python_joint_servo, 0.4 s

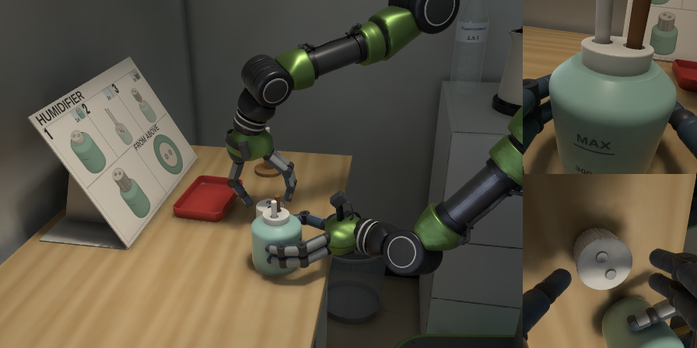R joints -26 20 59 -15 -60 -141, 531 -7 68, -28 4 -96, -95 13 28, 67, tips 0 -43 145, 12 42 147, -12 41 147. L joints -5 -2 41 134 -56 -59, 508 123 55, 99 -4 -11, -4 -100 0, 82, tips 0 51 145, 12 -48 146, -12 -49 146. Torso joints 753. Base. Camera 475 941 589, 6 -89 -44, -100 -5 -4
right.servo_j([-0.449, 0.349, 1.030, -0.256, -1.040, -2.468])
right.gripper.move(0.067)
right.move_thumb(0.000, -0.043, 0.145)
right.move_index(0.012, 0.042, 0.147)
right.move_middle(-0.012, 0.041, 0.147)
left.servo_j([-0.092, -0.036, 0.710, 2.333, -0.979, -1.034])
left.gripper.move(0.082)
left.move_thumb(0.000, 0.051, 0.145)
left.move_index(0.012, -0.048, 0.146)
left.move_middle(-0.012, -0.049, 0.146)
torso.move(0.753)
base.move(0.000, 0.000, 0.000)

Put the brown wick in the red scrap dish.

right.servo_j([-0.479, 0.332, 1.158, -0.265, -1.157, -2.484])
right.gripper.move(0.042)
right.move_thumb(0.000, -0.031, 0.145)
right.move_index(0.012, 0.030, 0.147)
right.move_middle(-0.012, 0.029, 0.147)
left.servo_j([-0.092, -0.037, 0.711, 2.333, -0.978, -1.034])
left.gripper.move(0.067)
left.move_thumb(0.000, 0.024, 0.142)
left.move_index(0.012, -0.027, 0.144)
left.move_middle(-0.012, -0.027, 0.144)
